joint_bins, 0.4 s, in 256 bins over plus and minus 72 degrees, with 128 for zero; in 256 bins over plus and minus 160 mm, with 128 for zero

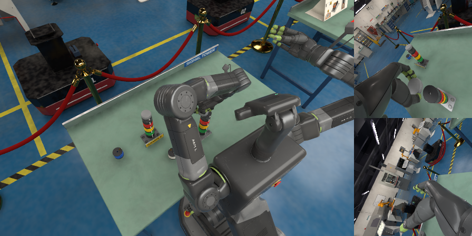R joints 49 116 27 133 -84 66 -20, 292 -268 562, 80 59 7, 59 -76 -27, 96, tips 15 -12 123, 21 106 124, 4 106 125, -13 107 122, -28 104 102. L joints 146 -1 -103 104 123 -103 152, 318 -7 257, 1 0 -100, -46 -89 -1, 42, tips 15 -17 124, 24 -73 125, 7 -75 125, -10 -43 56, -22 -42 51. Torso joints 258. Base. Camera -59 383 970, 47 -31 -83, -54 -84 1

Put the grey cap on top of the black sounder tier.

128 128 128 128 128 128 128 255 128 128 128 128 128 128 128 128 128 128 128 128 128 128 128 121 124 137 126 128 121 140 73 128 128 128 128 128 128 128 128 128 128 128 128 128 128 128 128 128 128 128
